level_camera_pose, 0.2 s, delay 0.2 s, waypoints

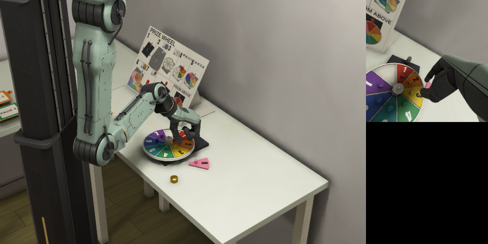R 4 1277 1760, -1 100 0, 93 1 37, 10, tips 19 35 148, 21 77 150, 8 52 89, -13 48 80. Base. Camera 1367, 0 56 83, 100 0 0
R501819690499600500593501537010t500500500i500500500m500500500r500500500 B500500500

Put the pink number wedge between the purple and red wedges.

R510826681500600500582500558010m501500500 B501500500
